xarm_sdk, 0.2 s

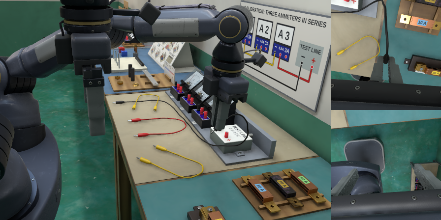R 259 -283 282, 0 0 -100, 0 -100 0, 110. L 545 -151 165, -3 4 -100, 9 -99 -5, 10. Base. Camera 234 -734 479, 27 87 -40, 96 -28 3
right.set_servo_cartesian([259.3, -282.8, 282.0, -179.9, 0.1, 0.0])
right.set_gripper_position(850)
left.set_servo_cartesian([544.7, -150.9, 164.9, -177.3, 1.3, 5.5])
left.set_gripper_position(74)
base.move(0.0, 0.0, 0.0)

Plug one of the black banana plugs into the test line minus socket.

right.set_servo_cartesian([259.0, -282.5, 282.1, -180.0, 0.1, 0.0])
left.set_servo_cartesian([584.7, -135.2, 170.0, -177.5, -9.2, 6.5])
left.set_gripper_position(4)
base.move(-0.1, -0.1, 0.0)
